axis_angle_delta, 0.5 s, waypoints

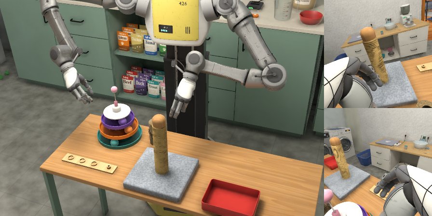R 444 -328 963, -13 57 -81, 98 21 -2, 53, tips 13 16 134, 26 85 135, 7 86 135, -11 44 70. L 445 59 930, 5 -32 -95, -100 -9 -2, 46, tips 14 -20 134, 26 -82 136, 7 -82 135, -11 -43 71. Camera 1925 423 1988, -79 -23 -56, -24 97 -4

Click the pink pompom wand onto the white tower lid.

right position: 0.3 -0.7 0.2; rotation: -0.01 0.05 -1.00 0.9; gripper: 6.0; thumb: -0.1 -0.4 0.0; index: 0.0 0.3 0.0; middle: 0.0 0.4 0.0; ring: 0.0 0.0 0.1
left position: 0.0 0.0 0.0; gripper: 4.6; thumb: 0.0 0.0 0.0; index: 0.0 0.0 0.0; middle: 0.0 0.0 0.0; ring: 0.0 0.0 0.0
